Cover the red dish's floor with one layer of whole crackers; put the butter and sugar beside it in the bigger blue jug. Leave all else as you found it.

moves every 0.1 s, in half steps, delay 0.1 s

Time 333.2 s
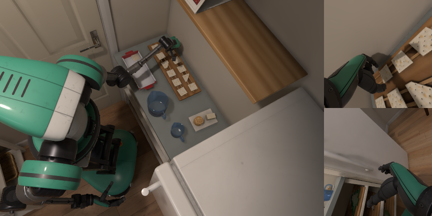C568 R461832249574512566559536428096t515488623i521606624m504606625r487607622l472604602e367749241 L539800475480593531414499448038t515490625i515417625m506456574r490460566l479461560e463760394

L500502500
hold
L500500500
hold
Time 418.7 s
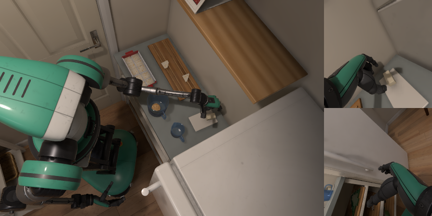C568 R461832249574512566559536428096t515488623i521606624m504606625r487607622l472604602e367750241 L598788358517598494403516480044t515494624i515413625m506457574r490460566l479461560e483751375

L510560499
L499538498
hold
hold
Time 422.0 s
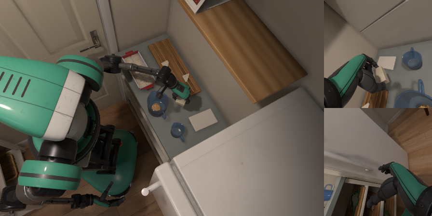C568 R461832249574512566559536428096t515488623i521606624m504606625r487607622l472604602e367750241 L542766365511599502411508545032t515486625i515423625m506455566r490459559l478459554e447753415

L398498513508536506500
L401502510508534506500e426484526
L407506511506530507500e429490515
L433518507506522505500
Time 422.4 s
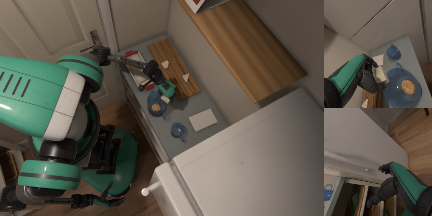C568 R461832249574512566559536428096t515488623i521606624m504606625r487607622l472604602e367750241 L524765367509599505422504563032t515486625i515423625m506455566r490459559l478459554e436750420

L460528506503514503500
L484522503
hold
L502500499501500502500
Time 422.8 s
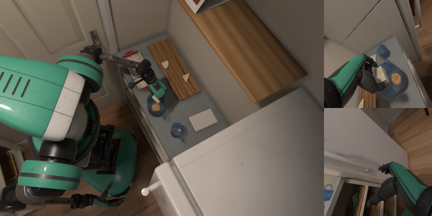C568 R461832249574512566559536428096t515488623i521606624m504606625r487607622l472604602e367750241 L514769368508599507429501571032t515486625i515423625m506455566r490459559l478459554e426750421

hold
L500500500
hold
hold
hold
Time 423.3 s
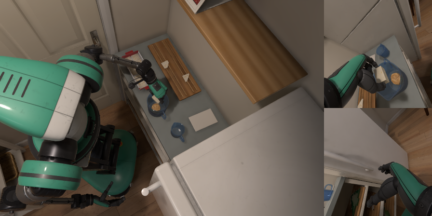C568 R461832249574512566559536428096t515488623i521606624m504606625r487607622l472604602e367750241 L515770368507600507429500571032t515486625i515423625m506455566r490459559l478459554e426750421

L501518502
L501540502
L501566502
L500580500
L498582501
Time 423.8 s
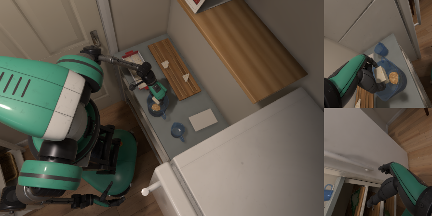C568 R461832249574512566559536428096t515488623i521606624m504606625r487607622l472604602e367750241 L515777369507600507429500571032t515486625i515423625m506455566r490459559l478459554e424751420

L498570501
L500554500
L500540500
L500522500
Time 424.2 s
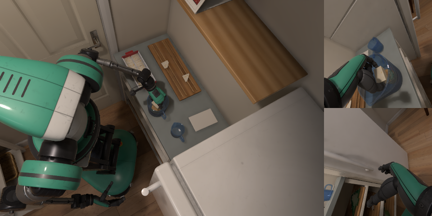C568 R461832249574512566559536428096t515488623i521606624m504606625r487607622l472604602e367750241 L515791369507600507429500571032t515486625i515423625m506455566r490459559l478459554e420753417

hold
hold
hold
L500502500t500497500i500503500
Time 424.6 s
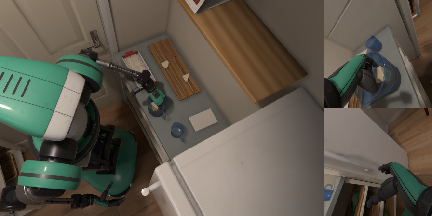C568 R461832249574512566559536428096t515488623i521606624m504606625r487607622l472604602e367750241 L515794369507600507430500571032t515486625i515423625m506455566r490459559l478459554e419753416

L500504500t499500500i500501500
Lt500501500i500499500
Lt500502500i500498500
Lt500502500i500498500
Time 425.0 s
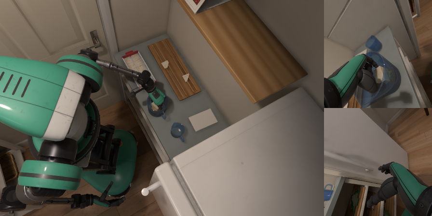C568 R461832249574512566559536428096t515488623i521606624m504606625r487607622l472604602e367750241 L515795369507600507429500571034t515488625i515422625m506455566r490459559l478459554e419753416

L500496500t500503500i500497500
L500478500t500504500i500495500m500501503r500500502l500500502
L500454500t500502500i500495500m500501505r500500503
L502430499m500500505r500500504
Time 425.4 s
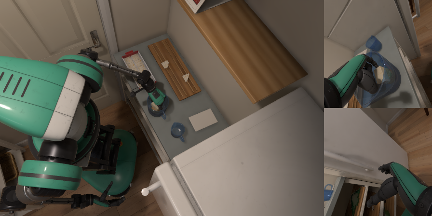C568 R461832249574512566559536428096t515488623i521606624m504606625r487607622l472604602e367750241 L515793369507600507429500571039t515491625i515419625m506456567r490459559l478459554e419753417

L499416502m500500504l500500502e518490511
L493402519501500496500m500500503r500500502e506486513
L483402542504500491500r500500502l500500502e481484512
L466430575506500486500e436490494
